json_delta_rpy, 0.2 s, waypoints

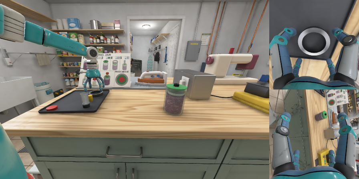R 374 -255 312, 15 83 -54, 98 -6 19, 126, tips 0 -73 123, 72 0 123, 0 72 123, -72 0 123. L 405 618 50, -1 0 -100, -8 100 0, 106, tips 0 60 123, 59 0 123, 0 -59 123, -59 0 123. Base. Head 40 19. Camera 147 61 238, 72 61 -33, 65 -76 0

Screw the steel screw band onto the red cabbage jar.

{"left": {"position": {"x": 0.3, "y": -0.1, "z": -20.7}, "rotation": {"roll": 0.1, "pitch": -0.1, "yaw": 0.0}, "thumb": {"thumb_x": 0.0, "thumb_y": 0.2, "thumb_z": 0.0}, "index": {"index_x": 0.2, "index_y": 0.0, "index_z": 0.8}, "middle": {"middle_x": 0.0, "middle_y": -0.3, "middle_z": -0.1}, "ring": {"ring_x": 0.1, "ring_y": 0.0, "ring_z": -0.1}}, "head": {"pan": -0.1, "tilt": 0.0}}
